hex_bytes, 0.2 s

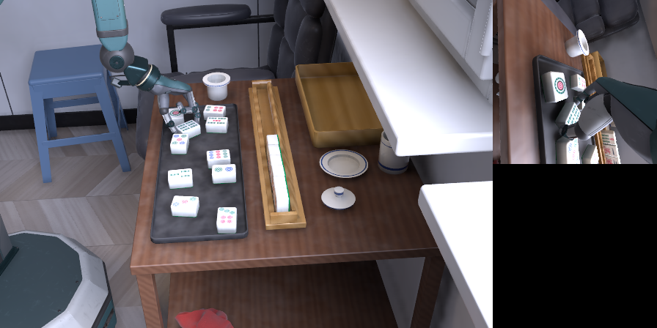R -170 749 1199, 26 91 -32, 78 -1 62, 31, tips 15 14 124, 15 77 125, 6 44 67. Camera 779, -2 59 81, 100 3 0

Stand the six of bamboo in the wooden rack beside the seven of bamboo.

8037F07DF76A692700D46800800800800800800800800800
